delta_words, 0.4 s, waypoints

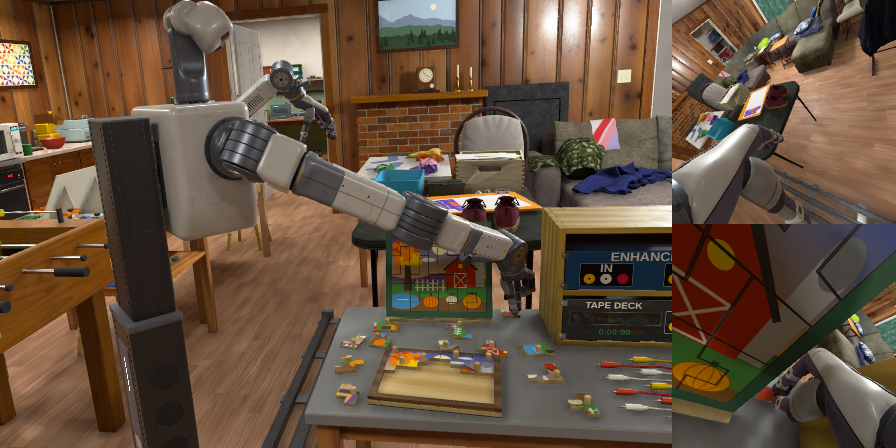R 425 585 1321, 14 99 -2, 39 -3 92, 3, tips 15 37 125, 24 52 126, 6 57 125, -10 40 65, -21 39 59. L -64 164 1740, 0 100 0, -82 0 -57, 96, tips 15 12 123, 21 -106 124, 4 -106 125, -13 -107 122, -28 -104 102. Base. Camera 611, -1 25 97, 100 6 0

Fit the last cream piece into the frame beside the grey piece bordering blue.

R up 7 close 3t501507498i500500498m500497499r500500496l500500496 L right 0 B500500500
